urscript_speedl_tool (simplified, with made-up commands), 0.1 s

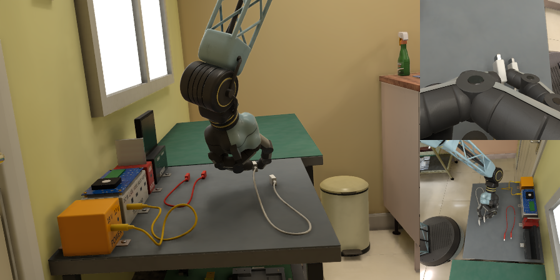R 62 270 1002, 25 74 63, 97 -24 -11, 4, tips 0 1 163, 30 -49 55, 0 28 178, -30 -50 53. Camera 1126, -2 20 98, 100 10 0

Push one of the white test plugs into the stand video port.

speedl(in_tool([0.003, 0.000, -0.004, 0.00, 0.00, 0.00]), a=5)
rq_move(255)
set_thumb([0.000, 0.000, 0.000])
set_index([0.000, 0.000, 0.000])
set_middle([0.000, 0.000, 0.000])
set_ring([0.000, 0.000, 0.000])
